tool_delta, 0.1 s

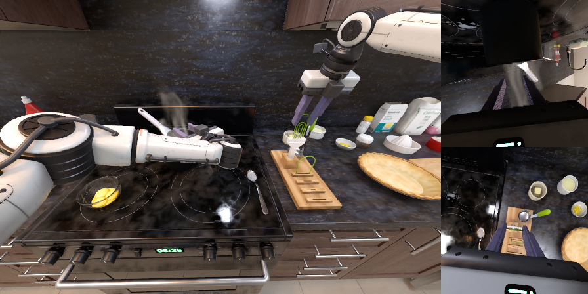R 286 218 470, -1 95 31, 100 0 3, 43. L -140 263 493, -62 14 78, -78 0 -62, 50. Base. Head -6 35. Camera 433, 0 57 82, 100 0 0

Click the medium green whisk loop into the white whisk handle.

R498500502500500500490 L500500500 B500500500
